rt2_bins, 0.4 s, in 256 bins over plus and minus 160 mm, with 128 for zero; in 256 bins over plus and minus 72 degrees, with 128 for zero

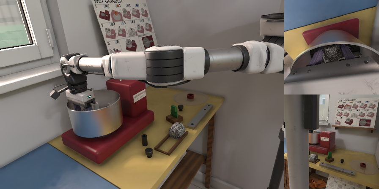R 887 93 142, 0 1 -100, 94 -34 0, 58. Base. Camera 447 638 498, 31 -87 -38, -95 -30 -8

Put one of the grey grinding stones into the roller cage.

0 128 128 128 128 128 128 98 128 128 128
